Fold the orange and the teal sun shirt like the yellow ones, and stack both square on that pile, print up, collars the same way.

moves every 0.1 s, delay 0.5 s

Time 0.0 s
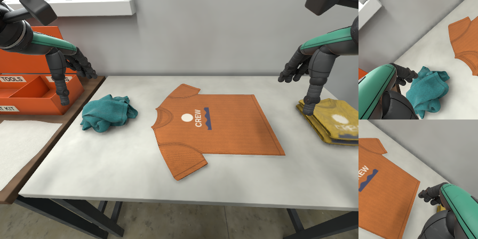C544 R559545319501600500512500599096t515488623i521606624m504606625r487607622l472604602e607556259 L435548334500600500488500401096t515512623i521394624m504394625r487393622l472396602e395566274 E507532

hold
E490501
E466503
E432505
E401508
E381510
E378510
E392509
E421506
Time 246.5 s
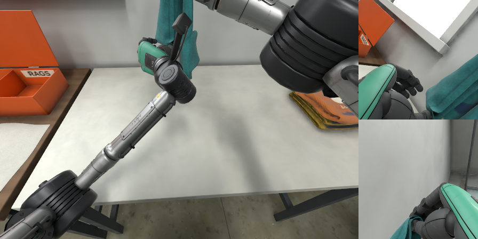C548 R498477373564514576509401510000t516539625i521553626m504549626r487547621l473549610e540516297 L486547369524521595595514472036t515478625i521428625m504427625r487426622l473424609e441584272 E496536

hold
hold
hold
hold
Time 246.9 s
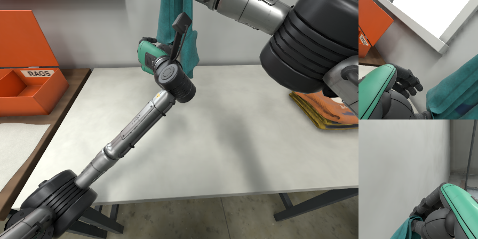C548 R498476373564514576509401510000t516539625i521553626m504549626r487547621l473549610e540516297 L486547369525521595595514472037t515479625i521427625m504427625r487426622l473424609e441584272 E496536

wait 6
L502499502498496499500t500498500i500502500m500502500r500502500l500502500
L504498506495493499500t500494499m500501500r500505500l500505500
L504497507494493499500t500498500i500501500m500501500r500502500l500501500e517487513
L504497507494493499500t500494499i500502500m500501500r500504500l500504500e511483515
L503498507494492499500t500502500i500501500r500499500l500499500e509480516
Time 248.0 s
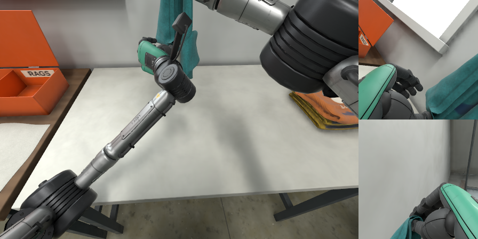C548 R498476373564514576509401510000t516539625i521553626m504549626r487547621l473549610e540516297 L486547369525521595595514472038t515479625i521427625m504427625r487426622l473424609e441584272 E496536

L503497507494492499500e509478516
L503497507493492498500e509477515
L503497506494493499500r500499500e509478513
L502498504496496499500e505486508
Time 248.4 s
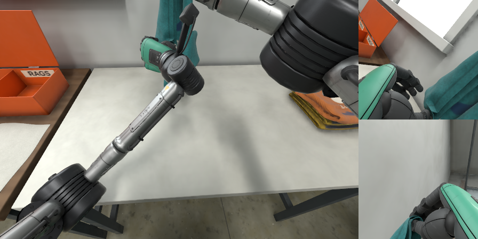C548 R498476373564514576509401510000t516539625i521553626m504549626r487547621l473549610e539516297 L487546371516527595597511480033t515476624i521429625m504428625r487430622l473427609e447579276 E496536

hold
L500499499500500500500
hold
hold
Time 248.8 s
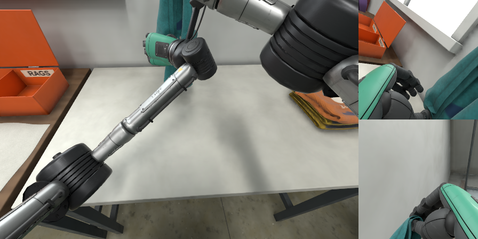C548 R498476373564514576509401510000t516539625i521553626m504549626r487547621l473549610e540516297 L488546374506535593599507491033t515477624i521430625m504429625r487429622l473427609e451569283 E496536

L500500500
hold
hold
hold
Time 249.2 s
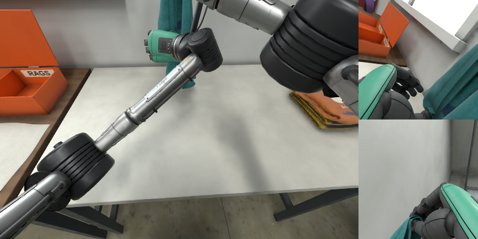C548 R498476373564514576509401510000t516539625i521553626m504549626r487547621l473549610e540516297 L488545375504537593600506493033t515477624i521430625m504429625r487429622l473427609e452568283 E496536

hold
hold
hold
hold
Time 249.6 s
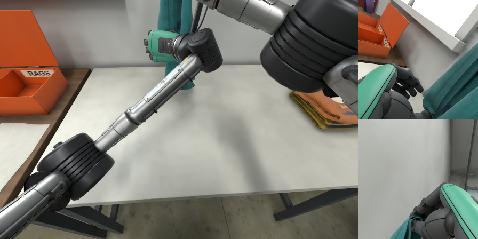C548 R498476373564514576509401510000t516539625i521553626m504549626r487547621l473549610e540516297 L488545375504537593600507493033t515477624i521430625m504429625r487429622l473427609e452568283 E496536

hold
hold
hold
hold
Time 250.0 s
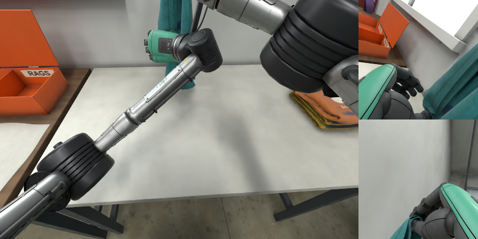C548 R498476373564514576509401510000t516539625i521553626m504549626r487547621l473549610e540516297 L488545375504537593600507493033t515477624i521430625m504429625r487429622l473427609e452568283 E496536

hold
L501501505
L501502510500499501500e501491505
L501502512500498501500e500488506
L500503512500498501500e501489505
L501503511500499501500e502490505
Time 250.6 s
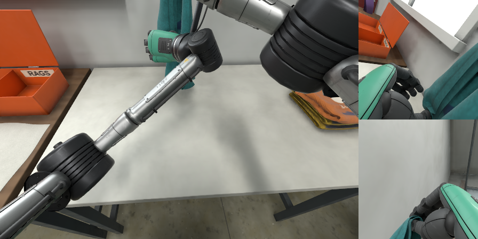C548 R498476373564514576509401510000t516539625i521553626m504549626r487547621l473549610e540516297 L488545375504537593600507493033t515477624i521430625m504429625r487429622l473427609e452568283 E496536

L501502511500499501500e502490505
L501502511500499501500e503489504
L501502511500499501500e504489504
L501502511500499501500e505489503
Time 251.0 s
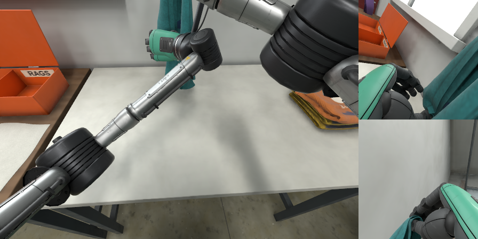C548 R498476373564514576509401510000t516539625i521553626m504549626r487547621l473549610e540516297 L488546379502537593600508495033t515477624i521430625m504429625r487429622l473427609e453564285 E496536

L500503511500498501500e506489503
L500501507
L500500502
hold
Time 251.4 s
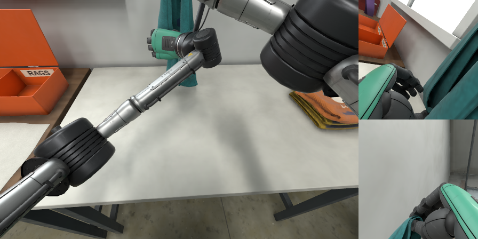C548 R498476373564514576509401510000t516539625i521553626m504549626r487547621l473549610e540516297 L489548384499537593600509497033t515477624i521430625m504429625r487429622l473427609e454559287 E496536

hold
hold
hold
hold
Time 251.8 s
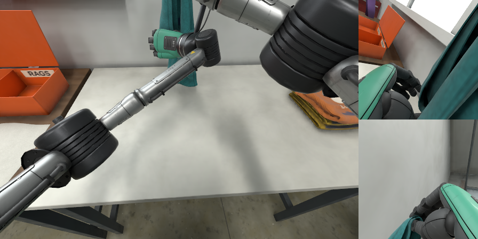C548 R498477373564514576509401510000t516539625i521553626m504549626r487547621l473549610e539516297 L489549388497537593599510499033t515477624i521430625m504429625r487429622l473427609e456556288 E496536

hold
hold
hold
hold
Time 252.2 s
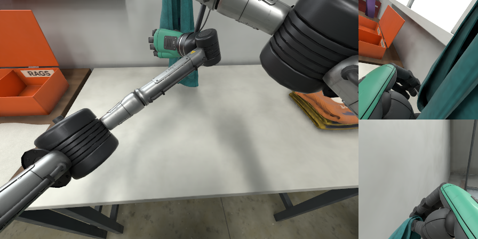C548 R498476373564514576509401510000t516539625i521553626m504549626r487547621l473549610e540516297 L489549388497537593599510499033t515477624i521430625m504429625r487429622l473427609e456556288 E496536

hold
hold
hold
hold
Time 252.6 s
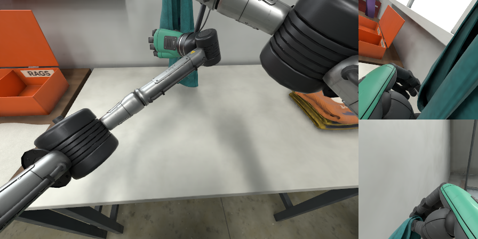C548 R498476373564514576509401510000t516539625i521553626m504549626r487547621l473549610e540516297 L489549388497537593599510499033t515477624i521430625m504429625r487429622l473427609e456556288 E496536

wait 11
L499500501500504500500
L499500503500507500500e485502502
L498501504500508499500
L499501504500508499500e483501502
L499501504500508500500e484501501
L499500504500508500500
L499501504500508500500
L499501504500508500500
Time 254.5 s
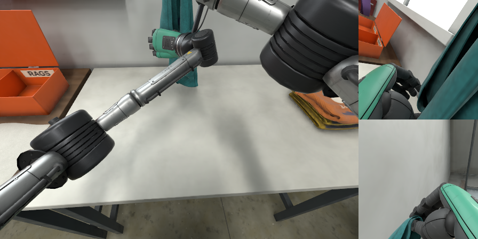C548 R498476373564514576509401510000t516539625i521553626m504549626r487547621l473549610e540516297 L489549389503537593599510492033t515477624i521430625m504429625r487429622l473427609e451557289 E496536

L500500502500505500500
L499499500500502500500
L500499499
hold
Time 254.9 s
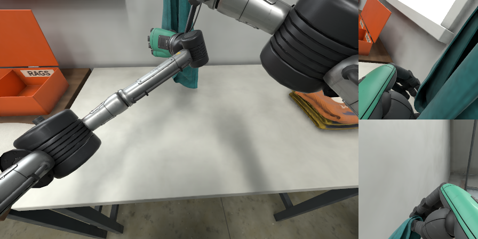C548 R498476373564514576509401510000t516539625i521553626m504549626r487547621l473549610e540516297 L489549391515537592598510481033t515477624i521430625m504429625r487429622l473427609e445558289 E496536

hold
L500500500
hold
hold
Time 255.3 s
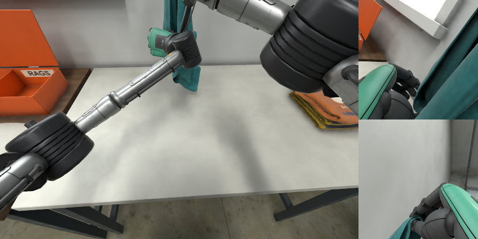C548 R498476373564514576509401510000t516539625i521553626m504549626r487547621l473549610e540516297 L488550392520537591596510475033t515477624i521430625m504429625r487429622l473427609e443559288 E496536

hold
hold
hold
hold
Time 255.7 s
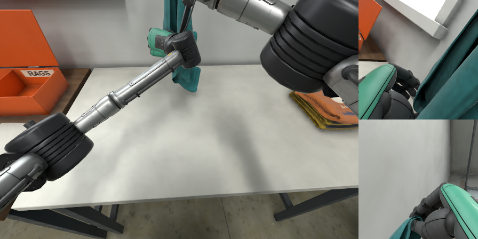C548 R498476373564514576509401510000t516539625i521553626m504549626r487547621l473549610e540516297 L489550392520537591596510475033t515477624i521430625m504429625r487429622l473427609e443559288 E496536

hold
hold
hold
hold
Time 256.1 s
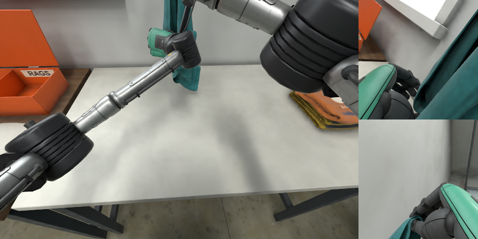C548 R498476373564514576509401510000t516539625i521553626m504549626r487547621l473549610e540516297 L489550392520537591596510475033t515477624i521430625m504429625r487429622l473427609e443559288 E496536

hold
hold
hold
hold
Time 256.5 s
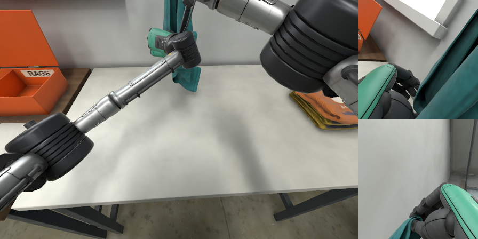C548 R498476373564514576509401510000t516539625i521553626m504549626r487547621l473549610e540516297 L489550392520537591596510475033t515477624i521430625m504429625r487429622l473427609e443559288 E496536

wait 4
Lr500501500l500501500
Lt500496500i500504500m500504500r500505500l500504500
hold
Li500504500m500504500r500505500l500505500
Lt500497500i500504500m500504500r500505500l500505500
Lt500497500i500504500m500504500r500505500l500505500
Lt500497500i500504500m500504500r500505500l500505500
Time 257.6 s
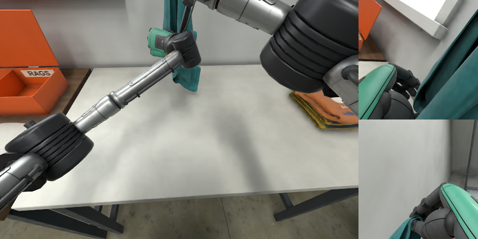C548 R498476373564514576509401510000t516539625i521553626m504549626r487547621l473549610e540516297 L489550392520537591596510475032t515477624i521430625m504429625r487430622l473428609e443559288 E496536

Lt500496500i500504500m500504500r500505500l500505500
Lt500496500i500504500m500504500r500505500l500505500
Lt500496500i500504500m500504500r500505500l500506500
Lt500496500i500504500m500505500r500506500l500506500
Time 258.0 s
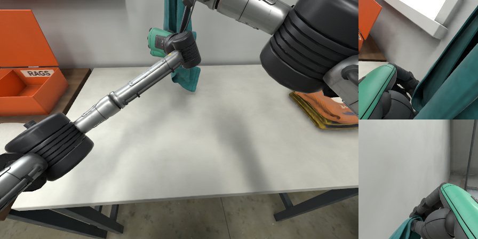C548 R498476373564514576509401510000t516539625i521553626m504549626r487547621l473549610e540516297 L489550392520537591596510475022t515473624i521436625m504435625r487437622l473434609e443559288 E496536

Lt500496500i500505500m500505500r500506500l500506500
Lt500496500i500505500m500505500r500506500l500506500
Lt500496500i500505500m500505500r500506500l500506500
Lt500496500i500505500m500505500r500505500l500505500
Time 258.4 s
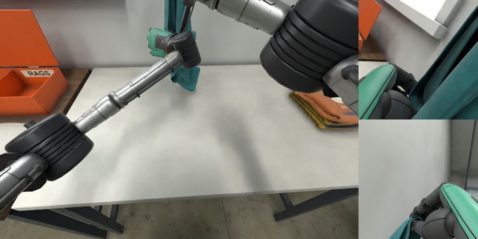C548 R498476373564514576509401510000t516539625i521553626m504549626r487547621l473549610e540516297 L489550392520537591596510475013t515468624i521441625m504440625r487443622l472440609e443559288 E496536

Lt500496500i500505500m500505500
Lt500496500i500505499m500505500
Lt500496500i500505499m500505500
Lt500495500
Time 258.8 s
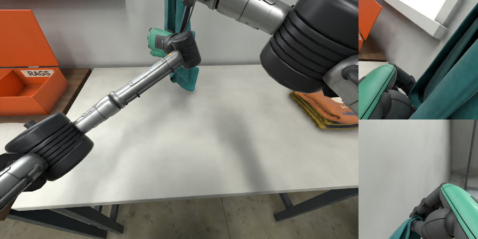C548 R498476373564514576509401510000t516539625i521553626m504549626r487547621l473549610e540516297 L489550392520537591596510475003t515464624i521446625m504446625r487450622l472448610e443559288 E496536

Lt500494500
Lt500493499
hold
Lt501486495i499507497m501504498
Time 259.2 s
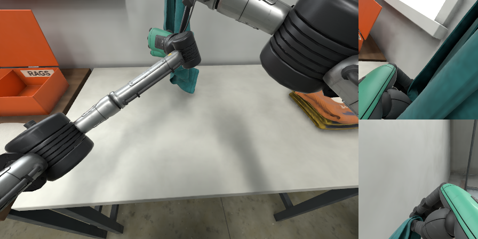C548 R498476373564514576509401510000t516539625i521553626m504549626r487547621l473549610e540516297 L489550392520537591596510475000t515461625i521450626m504452625r487453622l472451610e443559288 E496536

Lt502478491i498512495m501506497
Lt503474488i498514494m501507496
hold
hold
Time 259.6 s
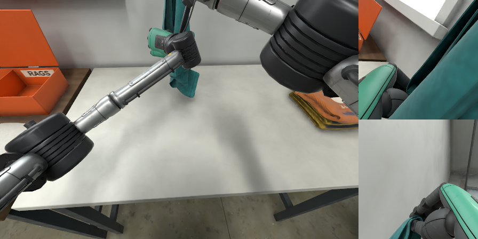C548 R498476373564514576509401510000t516539625i521553626m504549626r487547621l473549610e540516297 L489550392520537591596510475000t515460626i521451625m504453626r487453622l472451610e443559288 E496536

hold
hold
hold
hold
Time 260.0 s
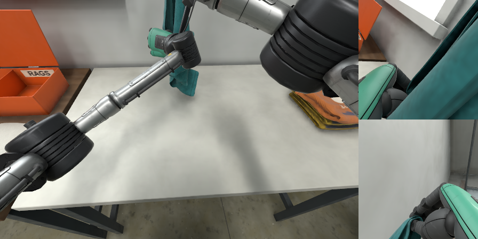C548 R498476373564514576509401510000t516539625i521553626m504549626r487547621l473549610e540516297 L489550392520537591596510475000t514457625i521452625m504453626r487453622l472451610e443559288 E496536

hold
hold
hold
hold
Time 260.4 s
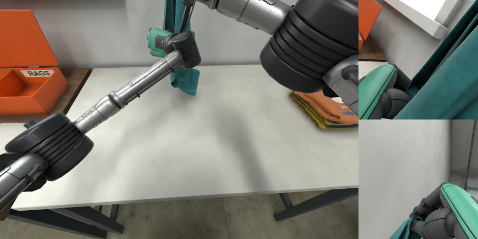C548 R498476373564514576509401510000t516539625i521553626m504549626r487547621l473549610e540516297 L489550392520537591596510475000t514457624i522452625m504453626r487453622l472451610e443559288 E496536

hold
hold
hold
hold
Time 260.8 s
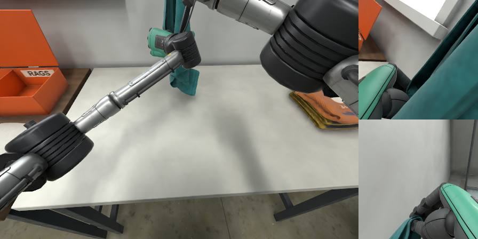C548 R498476373564514576509401510000t516539625i521553626m504549626r487547621l473549610e540516297 L489550392520537591596510475000t514457624i522452625m504453626r487453622l472451610e443559288 E496536

hold
hold
hold
hold
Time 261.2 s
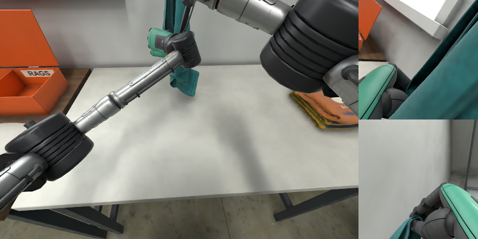C548 R498476373564514576509401510000t516539625i521553626m504549626r487547621l473549610e540516297 L489550392520537591596510475000t514457624i522452625m504453626r487453622l472451610e443559288 E496536

hold
hold
R504500498499497501500 L494495498500502503500
R508500496498495501500 L487490496501504506500
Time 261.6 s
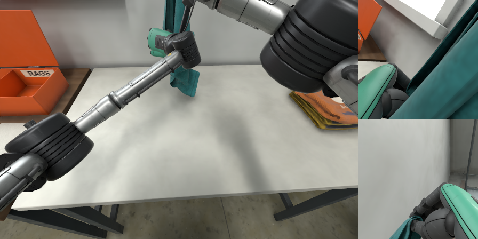C548 R498476373564514576509401510000t516539625i521553626m504549626r487547621l473549610e540516297 L489550392520537591596510475000t514457624i522452625m504453626r487453622l472451610e443559288 E496536

R511499496497494501500 L483488496501504506500
R510499496497493501500e524499502 L484488496501504506500
R510500496497493501500 L484488496501504507500
R510500496497494502500 L484488496501504507500
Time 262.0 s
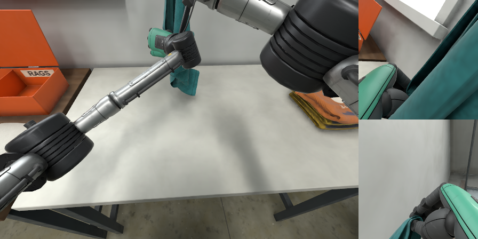C548 R498477373562515577510401511000t516539625i521553626m504549626r487547621l473549610e541516298 L488549391521538590596511474000t514457624i522452625m504453626r487453622l472451610e441559288 E496536

R510500496497494502500 L484488496501505506500e477496497
R509500496497493501500 L484489496501505506500e477495496
R510500496497493501500 L484488496501504507500e478495495
R510499496497494501500 L485488496501504507500
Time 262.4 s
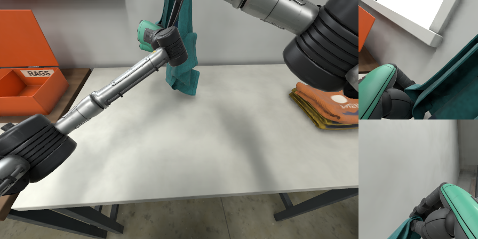C548 R502477372554519582510402517000t516539625i521553626m504549626r487547621l473549610e551516299 L481544390522538590592521468000t514457624i522452625m504453626r487453622l472451610e432559287 E496536

R510499496497494501500 L484488496501504507500
R509500496497494501500 L485489497501504506500
R505500498498496501500 L490493498501503503500
hold
